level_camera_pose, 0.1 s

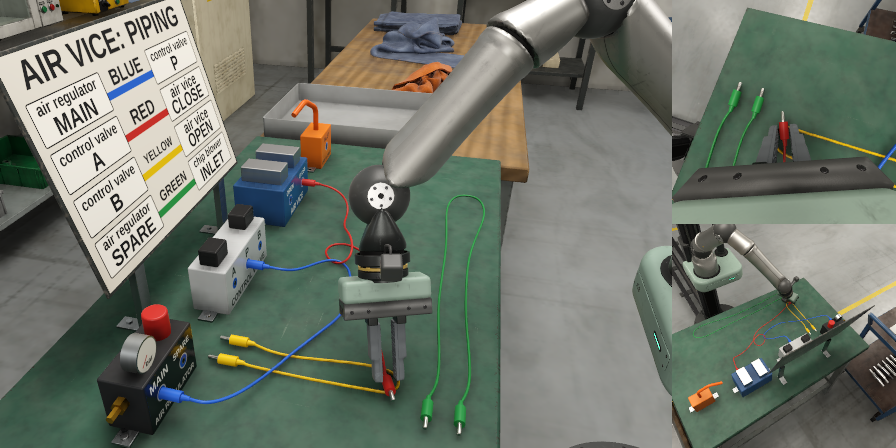R 69 536 548, 6 89 -45, -99 0 -14, 16. Camera 567, 0 50 86, 100 -1 0
R517634387506589455401500486016

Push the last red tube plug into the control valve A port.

R517637387506589454401500486016
